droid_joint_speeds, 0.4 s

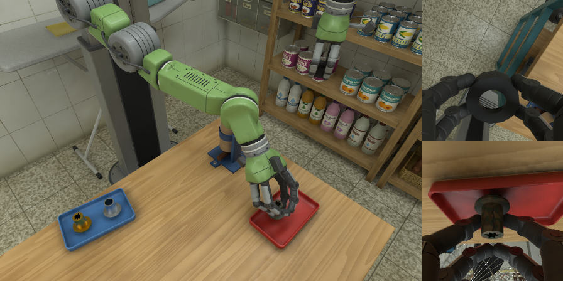R joints -16 33 21 32 3 -56 -56, 776 -40 50, 64 2 -77, -3 100 0, 18, tips 18 -17 147, 18 17 146, -18 7 143, -18 -7 143. L joints 7 22 79 6 51 -137 166, 605 259 226, 0 0 -100, 52 -86 0, 39, tips 19 27 146, 18 -27 146, -18 -28 146, -18 28 146. Torso joints 781. Base. Camera 953 -398 625, -55 45 -70, 63 78 0

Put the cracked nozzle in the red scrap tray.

[0.00, 0.07, -0.09, -0.06, -0.05, 0.10, 0.00, 0.97, 0.000, 0.000, 0.000, 0.000, 0.000, 0.000, 0.000, 0.000, 0.000, 0.000, 0.000, 0.000, 0.00, 0.01, -0.01, 0.00, 0.00, 0.00, 0.00, 0.81, 0.000, 0.000, 0.000, 0.000, 0.000, 0.000, 0.000, 0.000, 0.000, 0.000, 0.000, 0.000, 0.000, 0.000, 0.000, 0.000]
